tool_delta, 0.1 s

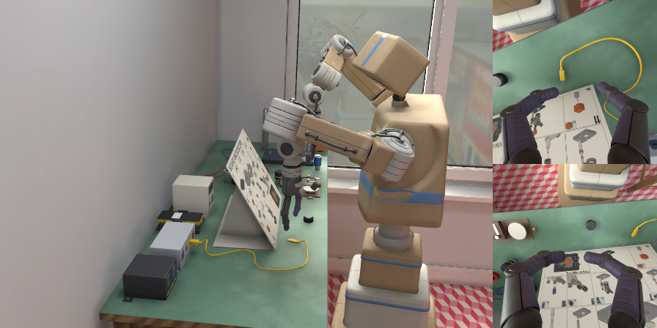R 225 595 1739, 1 100 -1, -26 -1 -97, 25, tips 0 -21 130, 0 21 130. L 147 692 1489, 5 100 1, -42 3 -91, 60, tips 0 44 145, 0 -32 133. Base. Camera 785, 0 33 95, 100 -1 0

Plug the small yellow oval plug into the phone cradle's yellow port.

R500496498500499498500t500501500i500499500 L500482510498502501489t500492490i500504497 B500500500
